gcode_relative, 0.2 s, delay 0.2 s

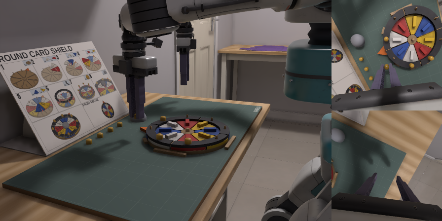R 539 -291 104, -1 0 -100, 27 -96 0, 71. L 524 116 84, 0 0 -100, -97 25 0, 16. Base. Camera 66 874 359, 42 -86 -29, -90 -43 -2

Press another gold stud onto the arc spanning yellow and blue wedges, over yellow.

T2 G91 G1 X-34.6 Y-29.7 Z2.1 A0.0 B0.0 C0.0 S0.1
